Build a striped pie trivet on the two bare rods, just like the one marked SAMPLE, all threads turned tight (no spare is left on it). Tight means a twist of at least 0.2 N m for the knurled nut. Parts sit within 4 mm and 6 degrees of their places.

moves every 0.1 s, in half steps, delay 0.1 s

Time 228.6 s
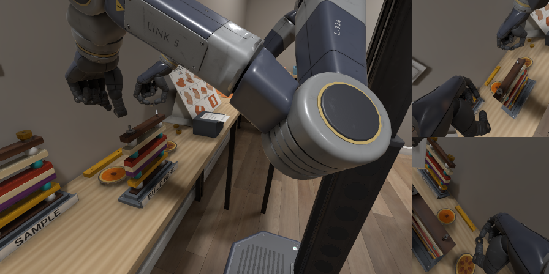C526 R459548408500600500400500501005t517532606i518561609m506544564r490542557l478542552e537530457 L451535352505600503569499428018t517476606i517430608m506456574r490459565l479461560e527520302

R527478451
R518486471 L502498502
R508494489i500495497
R504498497
hold
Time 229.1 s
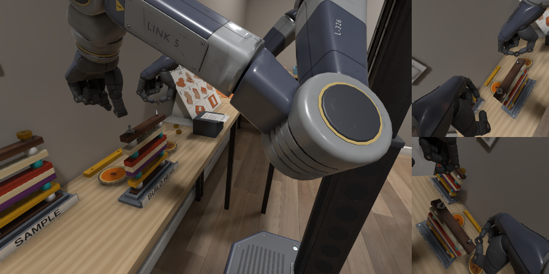C526 R463544399500600500400500501005t517532606i518561609m506544564r490542557l478542552e535528453 L451535352505600503569499428018t517476606i517430608m506456574r490459565l479461560e527520302

hold
R504500497496500503500
R503500493491500505500
R503500493489500508500
R503500493487500510500
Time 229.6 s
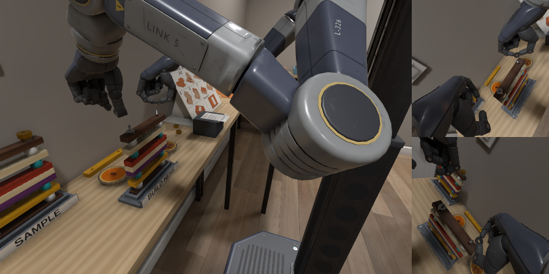C526 R463544397498600496400498501005t517532607i518561609m506544564r490542557l478542552e537530453 L451535352505600503569499428018t517476606i517430608m506456574r490459565l479461560e527520302

R505502495487500508500
R504502497489500508500
R504508499
R504512499
hold
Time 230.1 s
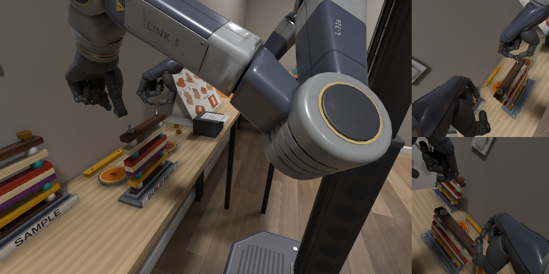C526 R463546396492599488400492502005t517532607i518561609m506544564r490542557l478542552e541534455 L451535352505600503569499428018t517476606i517430608m506456574r490459565l479461560e527520302

hold
hold
R502504502
R502508502
R502510502
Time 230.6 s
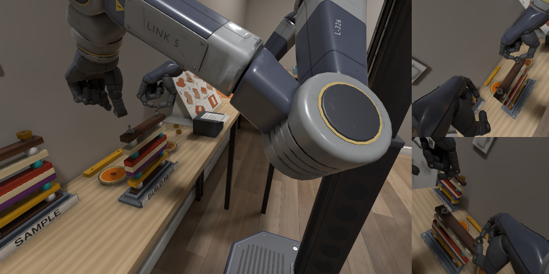C526 R463548396492599488400492502005t517532607i518561609m506544564r490542557l478542552e541534455 L451535352505600503569499428018t517476606i517430608m506456574r490459565l479461560e527520302

R502508502
hold
hold
R504500501
hold
hold
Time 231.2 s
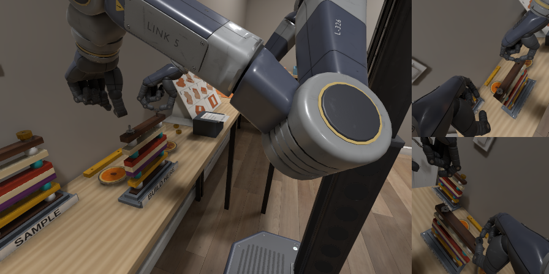C526 R463549396492599488400492502005t517532607i518561609m506544564r490542557l478542552e542534455 L451535352505600503569499428018t517476606i517430608m506456574r490459565l479461560e527520302

hold
R502508502
R502516502
R504516501
R502510502
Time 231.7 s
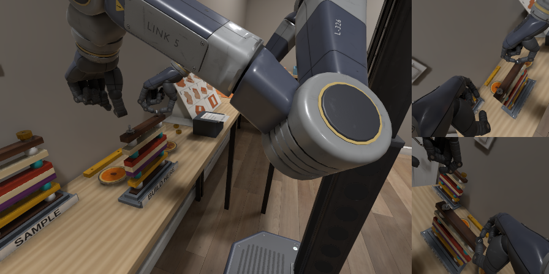C526 R463552396492599488400492502005t517532607i518561609m506544564r490542557l478542552e543535455 L451535352505600503569499428018t517476606i517430608m506456574r490459565l479461560e527520302

R502506502
hold
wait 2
Rt500502499i501496498
Rt500501499i500499499
Rt500499500i500501500
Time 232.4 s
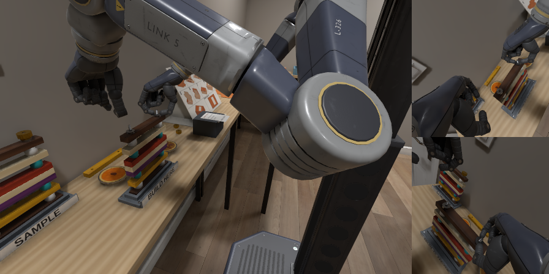C526 R463553396492599488400492502005t517532606i518561608m506544564r490542557l478542552e543535455 L451535352505600503569499428018t517476606i517430608m506456574r490459565l479461560e527520302

Rt500497500i500502500
Rt500496500i500504500
Rt500492501i499508499m500499504r500500502l500499502
Rt500495500m500500506r500500504l501498505
Rm500500506r500499504l500499504
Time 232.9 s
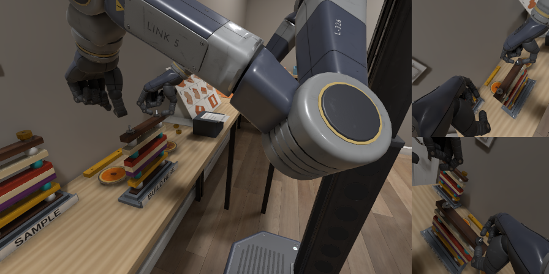C526 R463553396492599488400492502016t517525607i517568608m506544568r490542559l478540554e543536455 L451535352505600503569499428018t517476606i517430608m506456574r490459565l479461560e527520302

R505498503m500500505l500500503
R506492515m500499504r500500502l500500502
R509490531r500500502
R515496556504498497500r500500502l501500502
R518506578506498497500r500500502
